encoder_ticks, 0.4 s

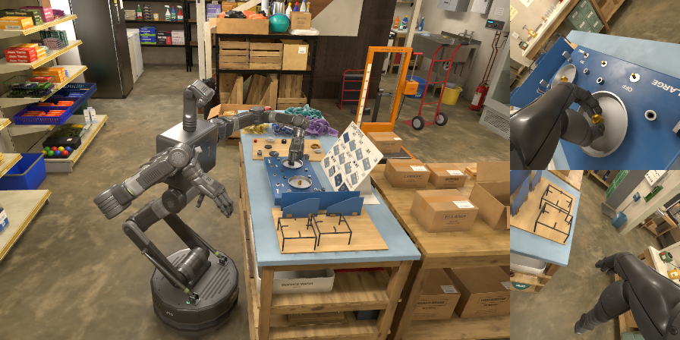R joints 122 85 -77 111 -84 91 -162, 391 -401 243, 0 0 -100, 99 17 0, 96, tips 15 -12 123, 21 106 124, 4 106 125, -13 107 122, -28 104 102. L joints 88 77 -75 95 122 -81 -63, 423 363 70, 0 0 -100, -17 99 0, 15, tips 15 -33 123, 23 -63 124, 6 -63 124, -10 -41 57, -22 -41 52. Torso joints 236. Base. Camera 919 -1264 962, -35 80 -49, 91 42 3
3439,3020,1170,3316,1089,3078,209,96,15,-12,123,21,106,124,4,106,125,-13,107,122,-28,104,102,3051,2925,1191,3126,3433,1129,1330,15,15,-33,123,23,-63,124,6,-63,124,-10,-41,57,-22,-41,52,236,0,0,2048

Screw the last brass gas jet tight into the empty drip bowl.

3438,3020,1170,3316,1089,3078,209,96,15,-12,123,21,106,124,4,106,125,-13,107,122,-28,104,102,3032,3051,1201,3365,3134,1371,1998,14,16,-34,123,23,-62,124,6,-63,124,-10,-42,57,-22,-41,52,236,0,0,2048
